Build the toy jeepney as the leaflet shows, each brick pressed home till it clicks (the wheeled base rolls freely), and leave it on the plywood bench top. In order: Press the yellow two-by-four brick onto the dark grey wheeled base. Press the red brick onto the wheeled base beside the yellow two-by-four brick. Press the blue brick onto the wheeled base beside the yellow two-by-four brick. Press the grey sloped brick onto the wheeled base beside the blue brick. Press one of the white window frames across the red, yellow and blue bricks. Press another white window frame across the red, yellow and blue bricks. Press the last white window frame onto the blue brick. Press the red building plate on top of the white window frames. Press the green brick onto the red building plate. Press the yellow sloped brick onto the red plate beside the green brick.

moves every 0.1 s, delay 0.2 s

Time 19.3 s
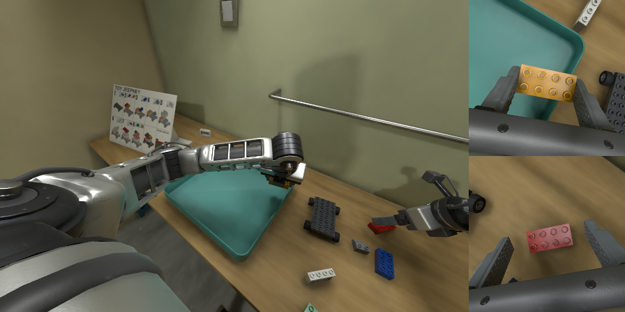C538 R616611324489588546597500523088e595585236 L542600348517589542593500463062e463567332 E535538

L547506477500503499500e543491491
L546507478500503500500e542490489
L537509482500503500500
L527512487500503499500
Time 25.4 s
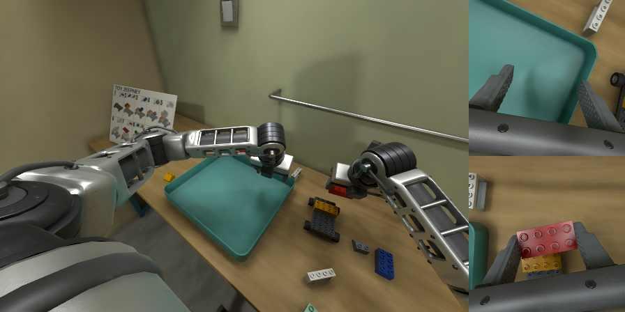C538 R582599340518588543592500461062e591576250 L532599355519590539590500456078e451559336 E535538

R496517501e504497500
R500510500e504498498
hold
hold
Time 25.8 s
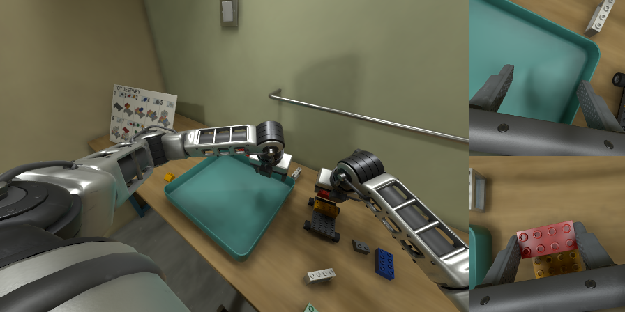C538 R579606341521588542590500455062e591574252 L532599355519591538590500456078e450558336 E535538

hold
R501505498
R501510498e504500496
R501512498e505498497
R500511499e504498498
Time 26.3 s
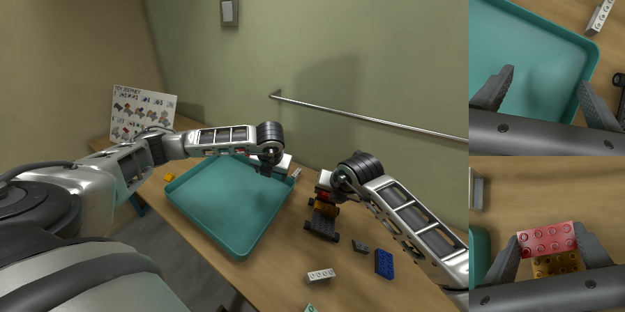C538 R579607341521588542590500456062e591574252 L532599355519591538590500456078e451558336 E535538

R500509499
R499505499
R499503499
R500502499e504497500
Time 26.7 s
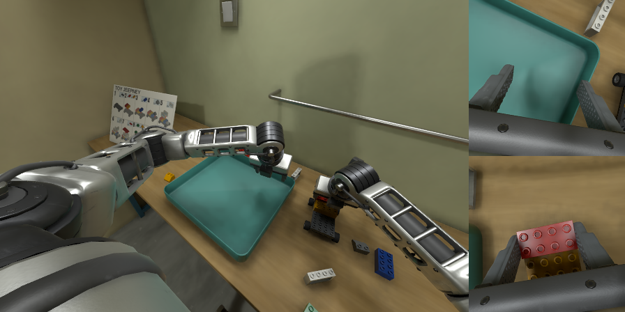C538 R579612341521588542590500456062e593574251 L532599355519591538590500456078e450559336 E535538

R501502499e506494500
Re505494500
R500502500
R499502501
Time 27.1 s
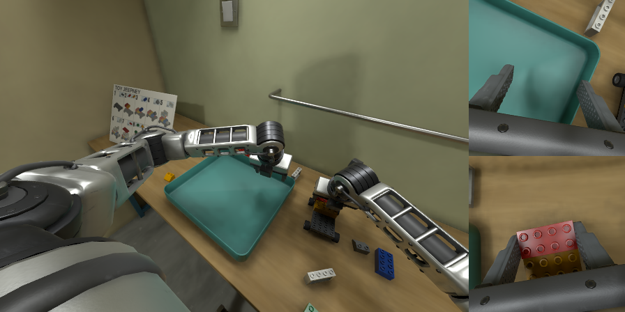C538 R579613340521588542590500456062e594573251 L532599355519591538590500456078e451558336 E535538

R499506500499499500500
R500509499
R500514499498500501500
R500519498497500502500
